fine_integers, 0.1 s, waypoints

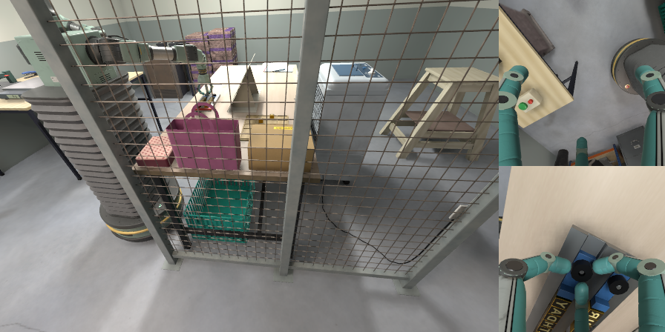R 574 -414 29, -1 0 -100, 0 -100 0, 30, tips 0 -24 133, 20 12 133, -20 11 132. L 468 413 270, 0 0 -100, 0 -100 0, 142, tips 0 82 147, 71 -41 147, -71 -41 147. Base. Camera -898 -1015 579, 76 16 -63, 17 -98 -5
57358,-41447,2924,31406,77,-109,3046,0,-2360,13285,2014,1203,13298,-1973,1106,13207,46758,41329,27001,-31392,38,58,14210,0,8200,14657,7109,-4106,14652,-7109,-4104,14653,0,0,0

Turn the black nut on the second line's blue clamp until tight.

57378,-41416,2966,28629,12893,-104,2212,0,-1860,13285,1564,903,13298,-1624,956,13307,46746,41288,26992,-31403,37,46,14210,0,8202,14656,7110,-4106,14652,-7110,-4105,14652,5,15,-2
